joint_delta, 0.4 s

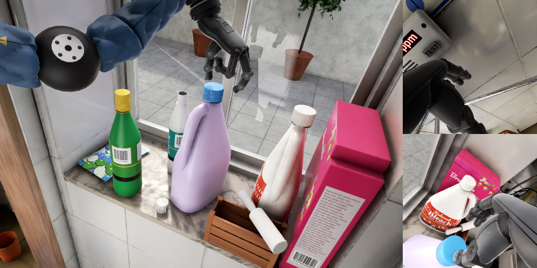R joints 70 44 -27 55 8 -110 72, 535 -631 393, 0 3 -100, -11 -99 -3, 59, tips 18 10 124, 27 85 124, 6 85 124, -13 40 67. L joints 84 53 -56 117 67 -99 55, 478 250 477, 0 0 -100, -100 0 0, 96, tips 17 13 122, 29 -106 123, 6 -107 125, -18 -107 121. Torso joints 606. Camera -23 -793 630, 78 28 -56, 40 -91 11

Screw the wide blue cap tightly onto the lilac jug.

R508498498496497497496501t499499499i500500500m500501500r500501500
